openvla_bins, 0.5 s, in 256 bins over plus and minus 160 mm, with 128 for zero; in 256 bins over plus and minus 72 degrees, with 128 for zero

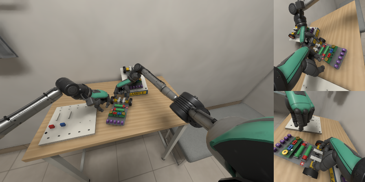R -100 46 642, -7 94 33, -99 -10 7, 36, tips 16 11 124, 15 82 125, 6 43 75, -10 40 66, -21 39 59. L -177 91 526, -4 78 63, -61 48 -63, 8, tips 18 -31 124, 15 -64 124, 7 -43 67, -9 -40 59, -22 -40 54. Base. Head -24 34. Camera 1345, 4 -78 -63

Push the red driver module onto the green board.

128 128 128 128 128 128 95 128 128 128 128 128 128 128 128 128 128 128 128 128 128 128 50 140 106 130 102 107 28 128 129 129 128 128 129 127 129 131 127 128 131 128 128 130 128 128 128 128 128
